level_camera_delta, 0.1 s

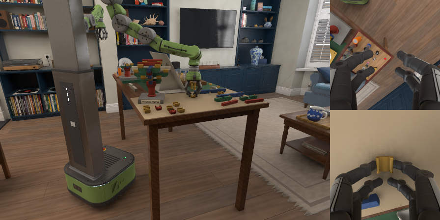R 176 318 1220, 0 100 0, -100 0 3, 25, tips 18 -21 146, 18 21 147, -18 12 143, -18 -12 143. L -625 -43 2067, 0 100 1, -86 0 51, 43, tips 18 29 146, 18 -30 146, -18 -29 147, -18 29 146. Base. Camera 1158, 0 33 94, 100 1 0

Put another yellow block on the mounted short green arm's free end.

R500500500500500500485t500508497i500490497m500499500r500501500 L500500500500500500501t500501500i500500500m500500500r500500500 B500500500
